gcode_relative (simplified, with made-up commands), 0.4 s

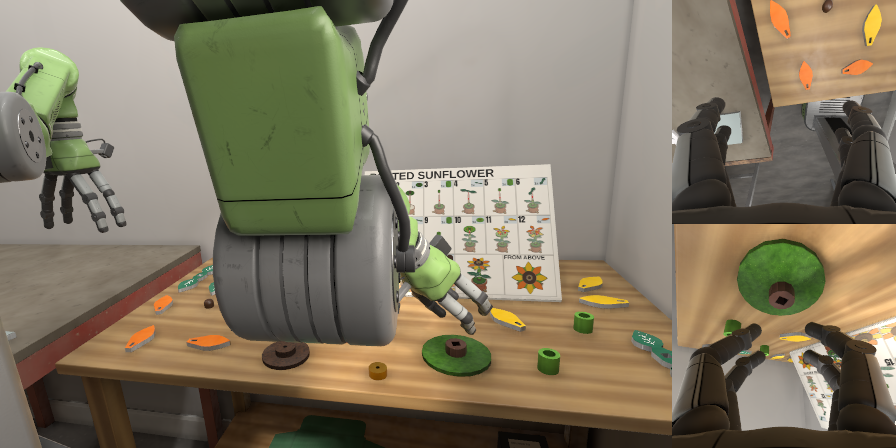R 472 -238 82, 50 -39 -78, 62 78 0, 48, tips 18 -32 147, 18 32 147, -18 32 147, -18 -32 147. L 324 418 247, 0 0 -100, 0 -100 0, 126, tips 18 74 147, 18 -74 147, -18 -74 147, -18 74 147. Base. Camera -149 -307 402, 88 40 -26, 39 -92 -7

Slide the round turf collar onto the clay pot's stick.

T1 G91 G1 X-1.0 Y-0.8 Z-2.1 A0.1 B-0.4 C-0.4 S48.6
